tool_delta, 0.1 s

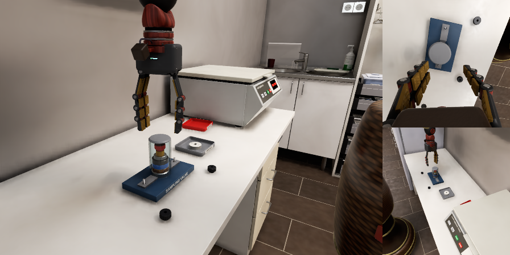R -69 186 543, 0 100 0, 96 0 -28, 74. Base. Camera 1112, 1 34 94, 100 -2 0

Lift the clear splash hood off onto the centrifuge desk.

R527486512500500526500 B500500500
